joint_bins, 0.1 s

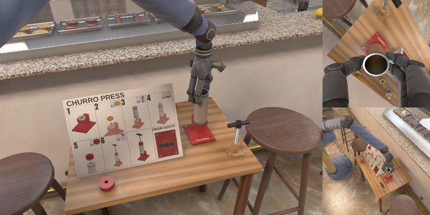R joints -22 126 -50 72 -18 51 -28, 404 -1091 205, 0 1 -100, -60 80 1, 49, tips 0 -38 176, 15 33 178, -15 32 178. Torso joints 641. Base. Camera -351 -673 758, 78 -25 -57, -34 -94 -5

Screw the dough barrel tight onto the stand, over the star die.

133 124 134 126 112 126 157 57 128 128 128 128 128 128 128 128 128 128 128 128 128
